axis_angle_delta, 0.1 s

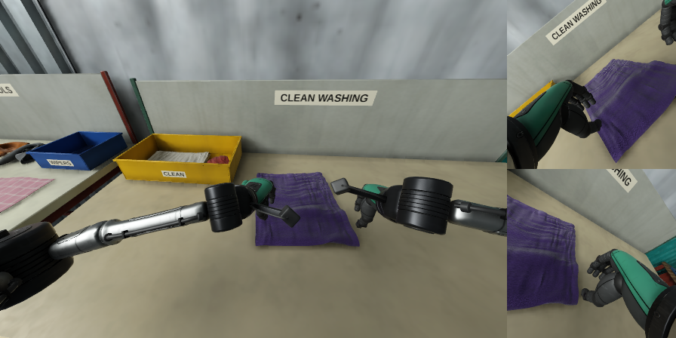R 492 -233 911, 15 -3 -99, 93 -34 15, 33, tips 15 22 124, 21 71 125, 4 71 125, -13 71 122, -28 73 109. L 500 9 911, 27 -16 -95, -93 23 -30, 34, tips 15 -22 124, 21 -71 125, 4 -71 125, -12 -71 121, -27 -73 109. Base. Head 6 24. Camera 172 9 1264, 82 9 -57, 10 -100 -2

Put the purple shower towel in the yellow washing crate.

right position: -0.7 0.8 -1.0; rotation: 0.13 -0.11 0.98 8.1; thumb: 0.0 -0.1 0.0; index: 0.0 0.0 0.0; middle: 0.0 0.0 0.0; little: 0.0 -0.1 0.0
left position: -1.1 -0.5 -0.9; rotation: 0.22 0.56 0.80 1.9; gripper: 3.3; thumb: 0.0 0.0 0.0; middle: 0.0 0.0 0.0; ring: 0.0 0.0 0.0; little: 0.0 0.0 0.0
base: 0.0 0.0 0.0
